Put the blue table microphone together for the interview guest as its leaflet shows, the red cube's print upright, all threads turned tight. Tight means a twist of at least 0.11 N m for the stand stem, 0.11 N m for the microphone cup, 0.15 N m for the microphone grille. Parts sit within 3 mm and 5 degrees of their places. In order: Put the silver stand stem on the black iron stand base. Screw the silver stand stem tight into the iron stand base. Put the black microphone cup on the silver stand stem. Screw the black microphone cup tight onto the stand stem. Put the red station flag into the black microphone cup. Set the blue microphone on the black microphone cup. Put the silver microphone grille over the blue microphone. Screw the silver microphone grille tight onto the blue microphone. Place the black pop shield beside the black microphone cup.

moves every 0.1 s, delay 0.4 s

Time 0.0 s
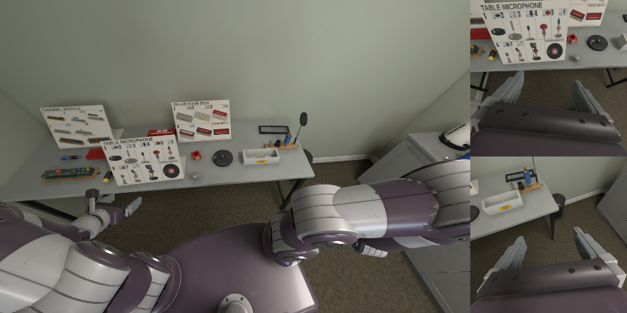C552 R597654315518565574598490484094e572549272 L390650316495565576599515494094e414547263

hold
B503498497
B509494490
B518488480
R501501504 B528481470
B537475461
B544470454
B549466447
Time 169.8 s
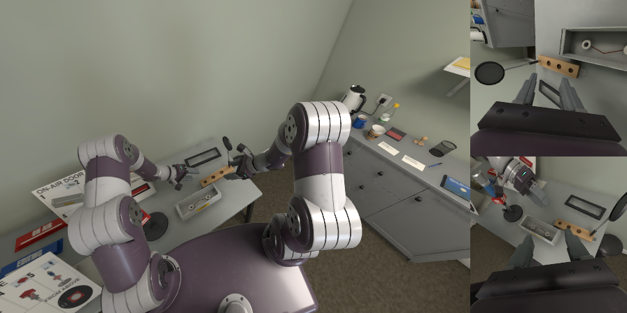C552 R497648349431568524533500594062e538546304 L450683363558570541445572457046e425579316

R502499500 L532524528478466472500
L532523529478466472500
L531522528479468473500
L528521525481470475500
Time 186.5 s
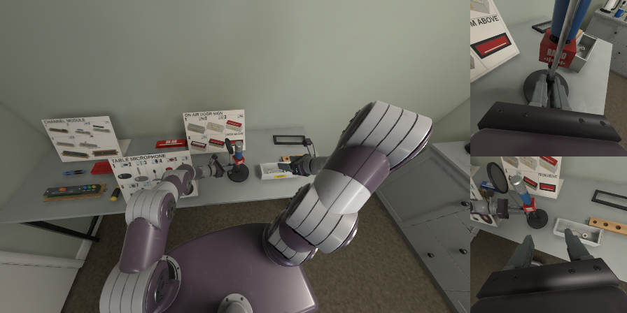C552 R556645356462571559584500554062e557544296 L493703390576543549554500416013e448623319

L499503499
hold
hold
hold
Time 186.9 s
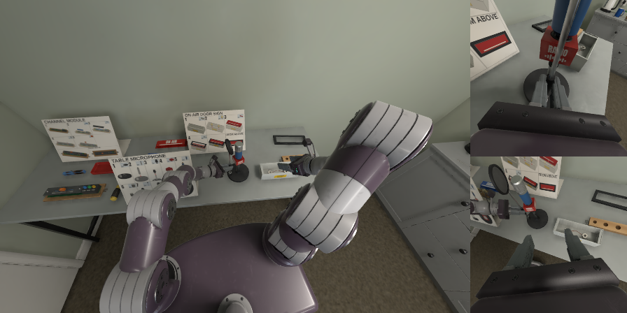C552 R556645356462571559584500554062e557544296 L493704390576543549554500416013e448625319

L500502499
L500506499
L499509499
L499509499
L499506499
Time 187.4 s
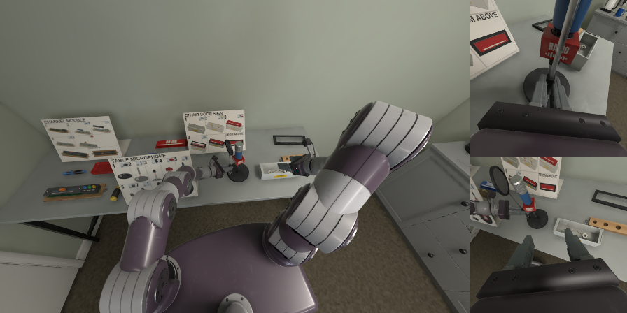C552 R556645356462571559584500554062e557544296 L493705390576543549554500416013e448626319

L499504499
L499502499
L499501499
L499501499
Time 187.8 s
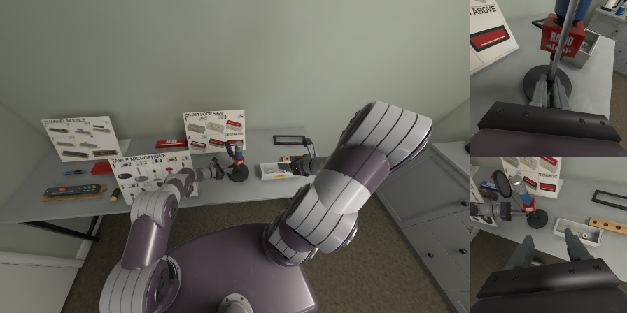C552 R556645356462571559584500554062e557544296 L493709390576543549554500416013e448630318

L500501499
hold
hold
hold
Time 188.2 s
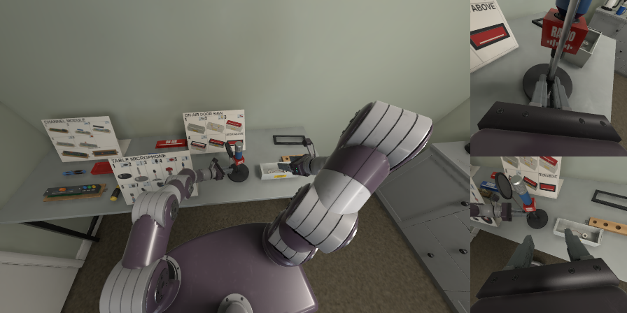C552 R556645356462571559584500554062e557544296 L493711390576543549554500416013e447632318

hold
hold
L499500499500500500515
hold
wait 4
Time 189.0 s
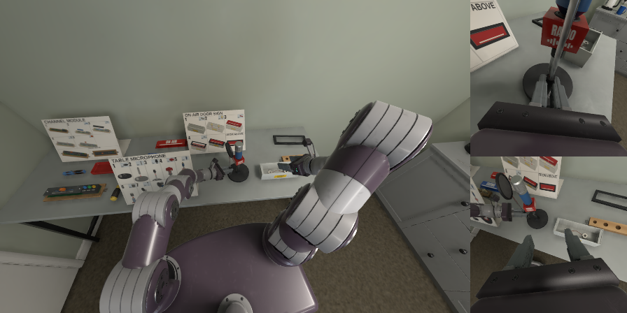C552 R556645356462571559584500554062e557544296 L493711390576543549554500416028e448632318

hold
hold
hold
hold
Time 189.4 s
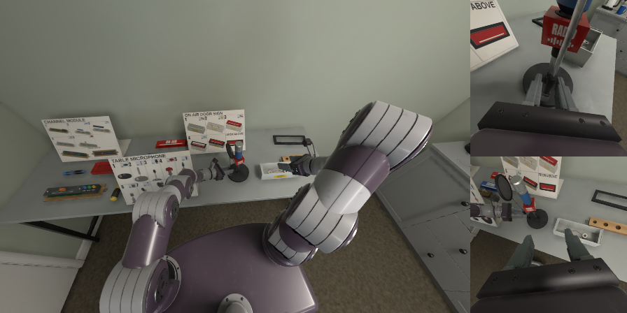C552 R556645356462571559584500554062e557544296 L493711390576543549554500416028e447632318

L500499499500500500472
hold
hold
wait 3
L499498498501500499500
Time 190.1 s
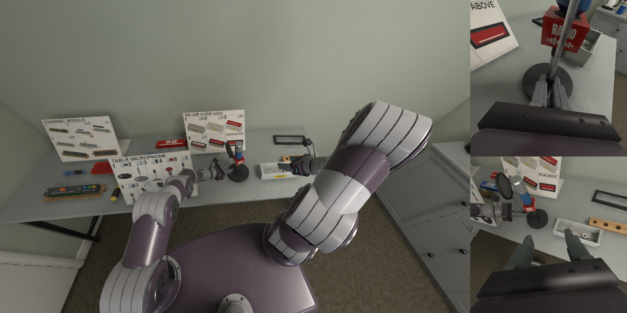C552 R556645356462571559584500554062e557544296 L493711390576543549554500416013e448632318

L500497498
hold
L500497499500500499500
L500499499
hold
L500500499
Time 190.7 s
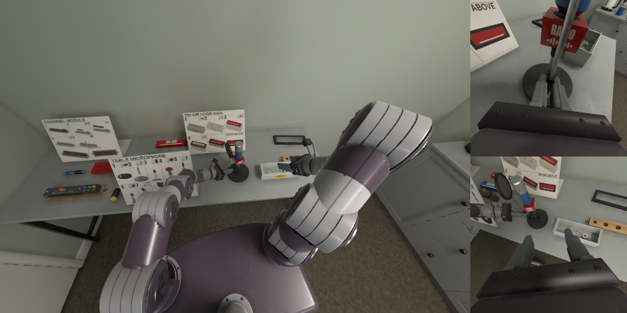C552 R556645356462571559584500554062e557544296 L493711390576543549554501416013e448632318

L500500499
hold
hold
hold
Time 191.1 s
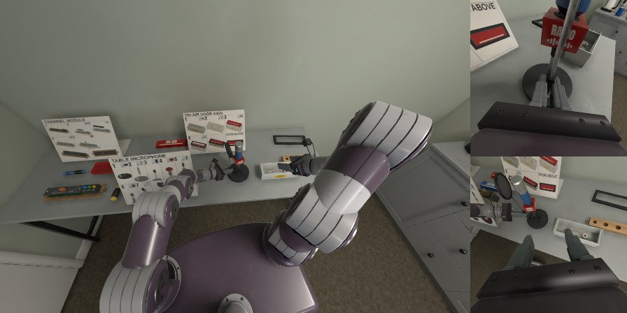C552 R556645356462571559584500554062e557544296 L493711390576542549554500416013e448632318

hold
hold
L500499499500500500515
hold
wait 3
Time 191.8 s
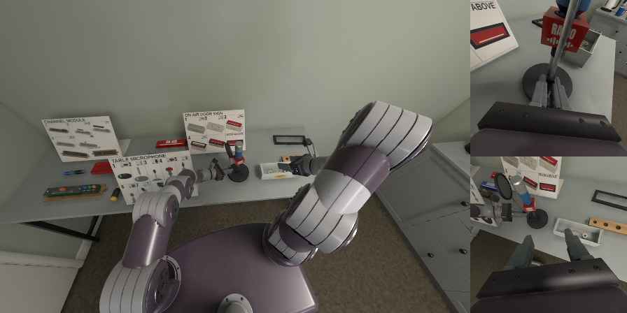C552 R556645356462571559584500554062e557544296 L493711390576542549554500416029e448632318

hold
hold
hold
hold
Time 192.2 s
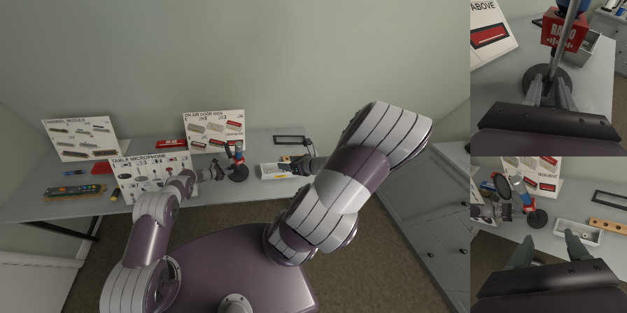C552 R556645356462571559584500554062e557544296 L493711390576542549554500416028e447632318

hold
L499499499500500500472
hold
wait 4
L500498499
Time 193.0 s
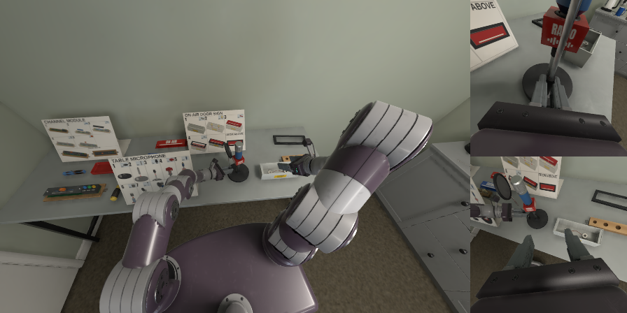C552 R556645356462571559584500554062e557544296 L493711390576542549554500416013e447632318

L501497499499499501500
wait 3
L500499499
L500500499
hold
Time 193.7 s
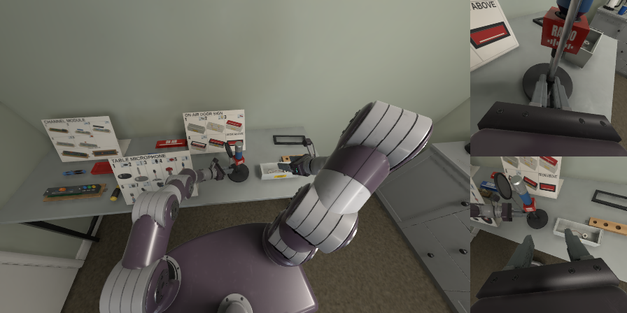C552 R556645356462571559584500554062e557544296 L493711390575544550555500417013e448631318

L500500498
hold
hold
hold
hold
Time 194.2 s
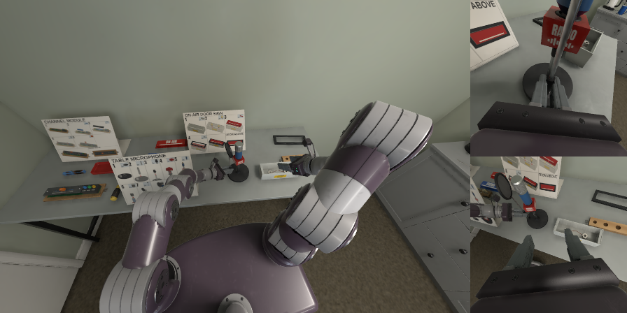C552 R556645356462571559584500554062e557544296 L493711390575544550555500417013e448631318

L500499499500500500515
hold
L500499499
hold
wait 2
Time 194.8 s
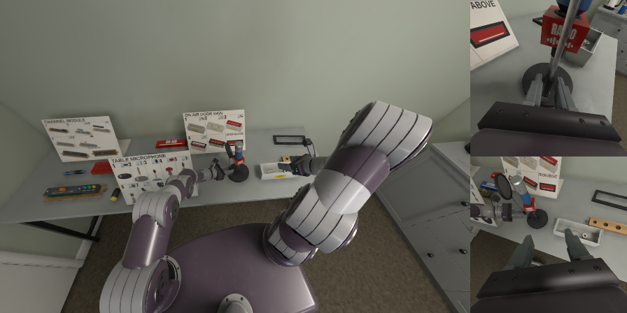C552 R556645356462571559584500554062e557544296 L493711390575544550555500417028e448631318

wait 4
L499499499500500500472
hold
hold
hold
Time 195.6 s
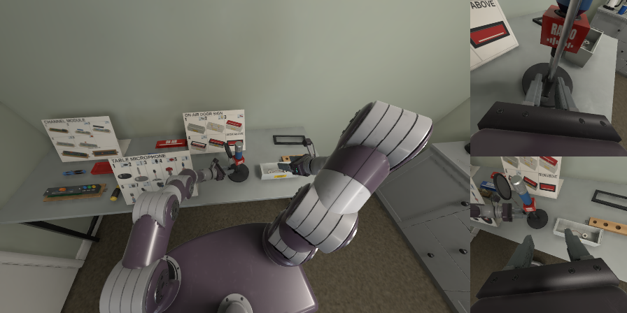C552 R556645356462571559584500554062e557544296 L493711390575544549555500417028e448631318

hold
hold
L500498498499501501500
L501497499499501502500
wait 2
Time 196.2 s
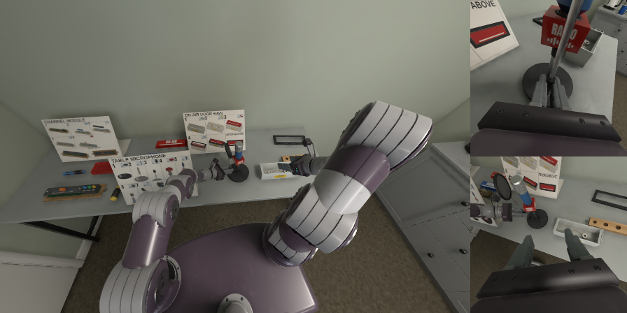C552 R556645356462571559584500554062e557544296 L493711390575544550555500417013e448631318

hold
L499499498
L499500498
L500501498499500500500
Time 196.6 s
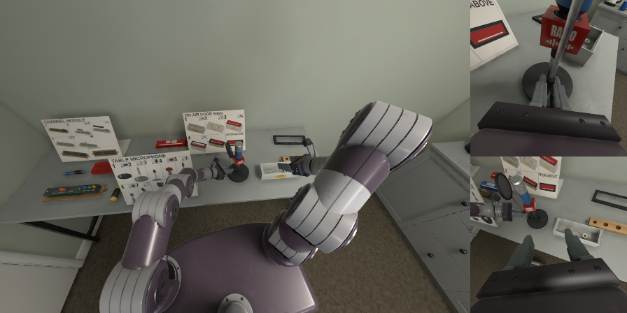C552 R556645356462571559584500554062e557544296 L494711390575546549554500416013e449630319

hold
hold
hold
hold
hold
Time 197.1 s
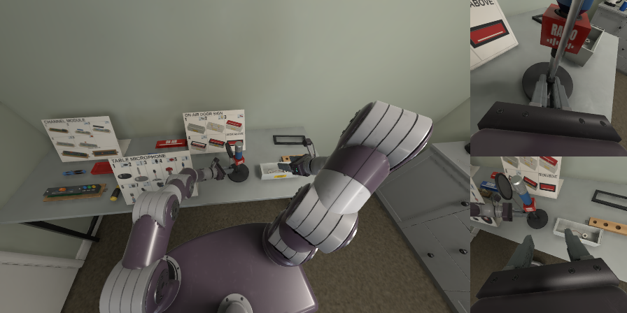C552 R556645356462571559584500554062e557544296 L494711390574546548555500416013e449630319

L499499498500501500515
hold
hold
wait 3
L500499499
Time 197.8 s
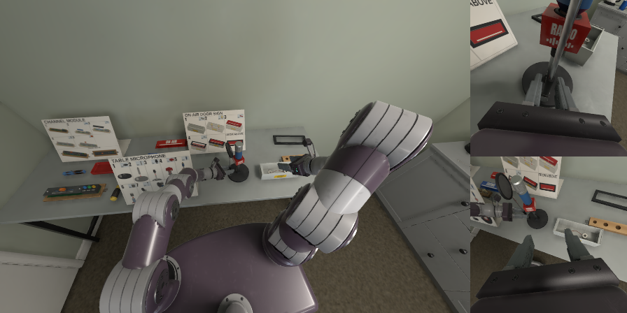C552 R556645356462571559584500554062e557544296 L494711390575546548554500416028e448631319

hold
hold
hold
hold
L492494494
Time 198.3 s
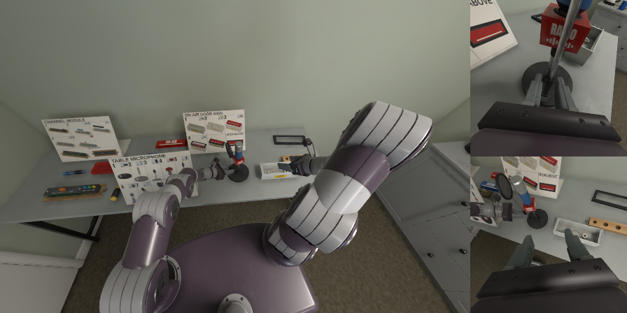C552 R556645356462571559584500554062e557544296 L494711390575546548554500416028e448631319

L484489489
L476484484
L472482480499499500540
L471478473498497503540
L474476465496495506540
L479474460493493508534
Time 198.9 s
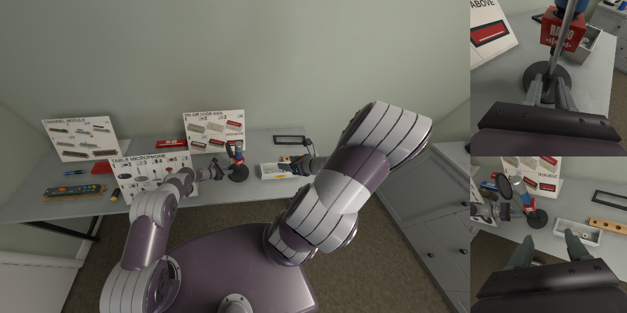C552 R556645356462571559584500554062e557544296 L489709387575546548554500416028e445625318

L482475458491493510500
L485478461491494510500
L487482465492495510500
L491487473493496508500
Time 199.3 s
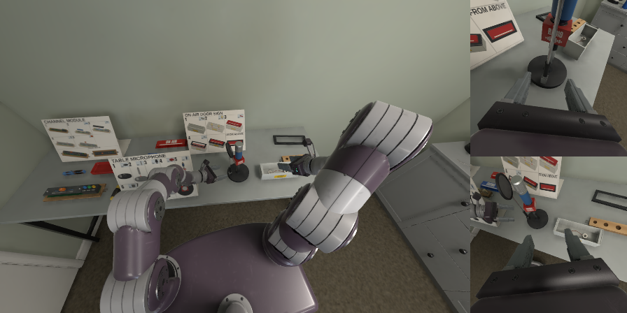C552 R556645356462571559584500554062e557544296 L479700375569552551559500419084e441605312

L494491481495497505500
L496495490497499503500
hold
hold
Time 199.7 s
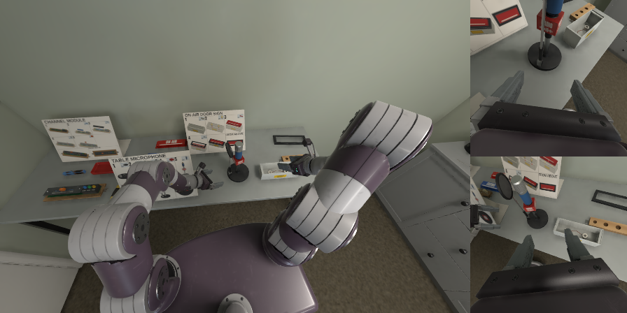C552 R556645356462571559584500554062e557544297 L472691361555567550567500425094e442587304

hold
hold
hold
hold
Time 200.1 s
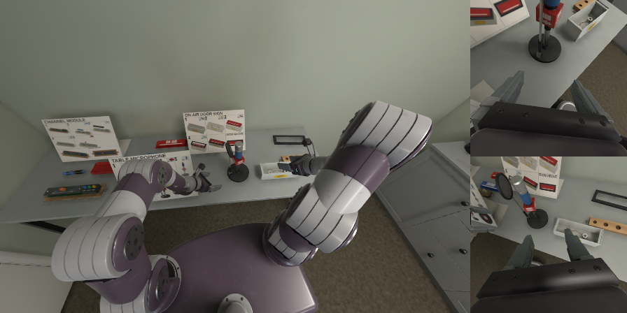C552 R556645356462571559584500554062e557544297 L471690358552571548568500426094e442585302

hold
hold
hold
hold
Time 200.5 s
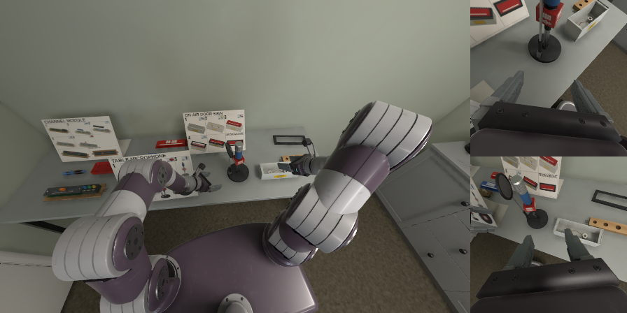C552 R556645356462571559584500554062e557544297 L471690357552571548568500426094e442585302

hold
hold
hold
hold
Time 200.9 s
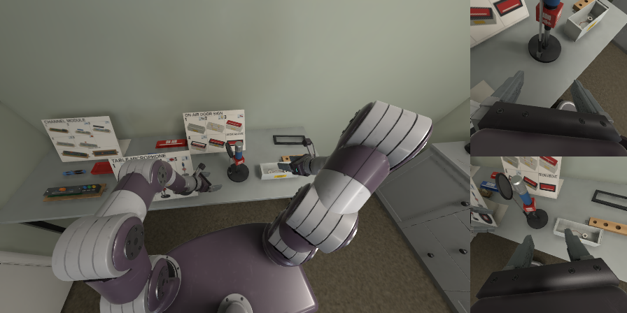C552 R556645356462571559584500554062e557544296 L471690357552571548568500426094e442585302

done
